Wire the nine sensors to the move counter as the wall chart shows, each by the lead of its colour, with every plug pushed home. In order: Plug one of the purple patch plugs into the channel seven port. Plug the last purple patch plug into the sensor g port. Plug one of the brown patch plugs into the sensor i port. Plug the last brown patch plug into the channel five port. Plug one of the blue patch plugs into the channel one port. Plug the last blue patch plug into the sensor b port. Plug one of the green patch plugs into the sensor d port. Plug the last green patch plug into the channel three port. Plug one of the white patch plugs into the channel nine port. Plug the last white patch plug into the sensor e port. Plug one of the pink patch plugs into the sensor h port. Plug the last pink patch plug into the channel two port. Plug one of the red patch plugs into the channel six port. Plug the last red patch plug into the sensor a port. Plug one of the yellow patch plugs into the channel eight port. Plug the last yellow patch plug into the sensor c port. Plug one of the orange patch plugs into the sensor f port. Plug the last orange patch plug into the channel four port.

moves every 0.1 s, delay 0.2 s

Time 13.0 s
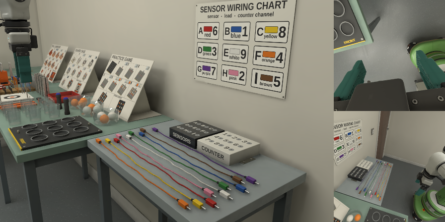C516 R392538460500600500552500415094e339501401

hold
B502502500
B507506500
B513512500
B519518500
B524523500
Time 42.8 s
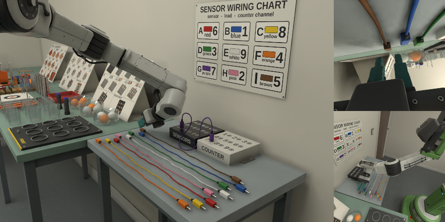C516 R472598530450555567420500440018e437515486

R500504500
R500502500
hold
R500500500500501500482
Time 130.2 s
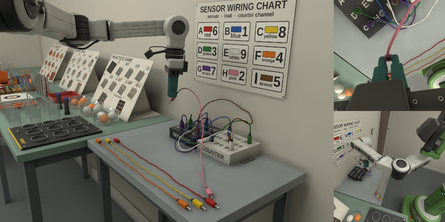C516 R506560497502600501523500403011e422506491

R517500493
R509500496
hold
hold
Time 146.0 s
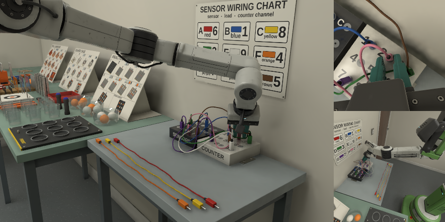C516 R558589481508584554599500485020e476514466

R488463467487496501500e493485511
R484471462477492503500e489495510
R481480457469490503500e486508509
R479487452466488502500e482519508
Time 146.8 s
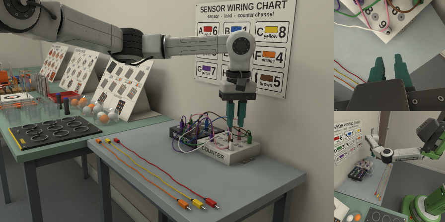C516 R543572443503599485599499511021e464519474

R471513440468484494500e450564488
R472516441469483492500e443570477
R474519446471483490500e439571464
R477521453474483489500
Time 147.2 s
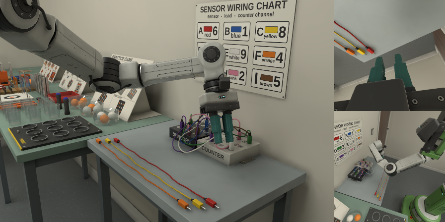C516 R530578419520582446594500535021e443545469

R481523462478484490500
R486525470482486491500
R491526479486488492500e460531448
R495522488
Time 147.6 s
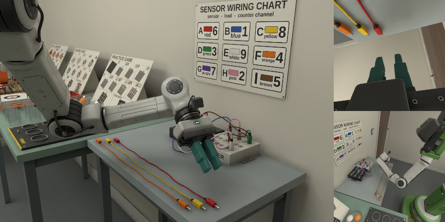C516 R523587405542561433585500553021e418570445

R497517495498498499500
R499510498
hold
hold
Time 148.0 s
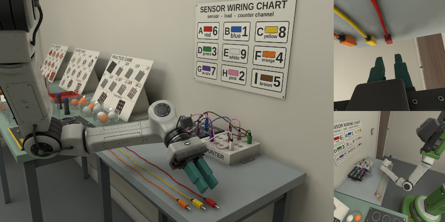C516 R522594401549554432581500558021e412574437

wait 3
R500499501
hold
hold
R500501500500500500497
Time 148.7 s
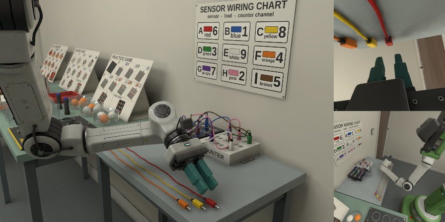C516 R522594402549555432581500558021e412574437

R501506501500499500500
R503511502500498500500
R503514502500499500507
R501514501
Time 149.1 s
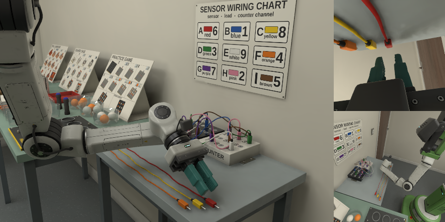C516 R523597402550554432580500559020e412575436

R500511500
R500507500
hold
hold
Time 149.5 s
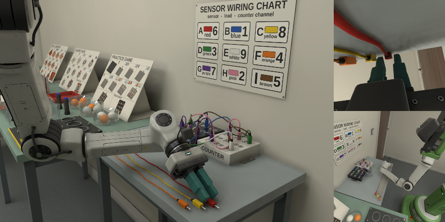C516 R523601403549554432581500559018e412575435

hold
R500500500500500500482
hold
hold
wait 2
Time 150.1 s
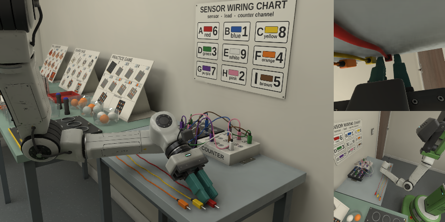C516 R523602403550554432581500559012e412575435

hold
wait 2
R500491500501500501500
R501481502503501502500
R504471508509502506500e518490523
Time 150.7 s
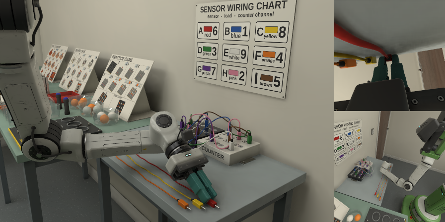C516 R523600403549555433581500559011e412575435

R506463514514504510500e531479541
R511458523518505512500e545462558
R516456531520505512500e555447563
R520458538521506512500
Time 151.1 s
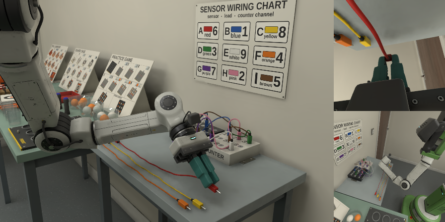C516 R526586409538572442584501555011e424566452

R522461543521506512500
R524466548521505512500
R525470551522505512500
R527474554524506512500e548433513
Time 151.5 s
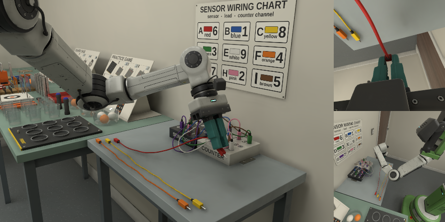C516 R534571424521590462587500549011e449539471

R528478555526507512500
R525484551526506511500
R522490544524506510500
R516495534516504506500
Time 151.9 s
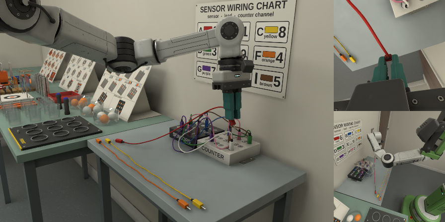C516 R546560449500600500592500540011e468514472

R509499523507502502500
R503501513502500500500
R501501505
hold
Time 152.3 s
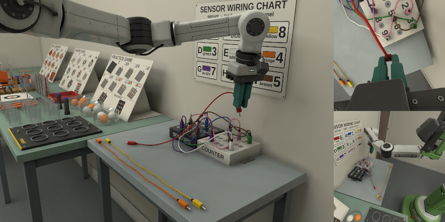C516 R551558460495599514593500536011e474507470

hold
hold
hold
R503500505504500502500
R506499510507500503500
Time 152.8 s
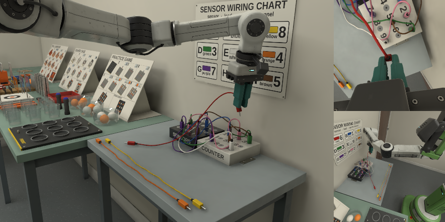C516 R551559460495599514593500537011e474507470

R509501512511500504500
R509504513514500505500e519488485
R508509509516500506500e520490482
R507514506516500506500
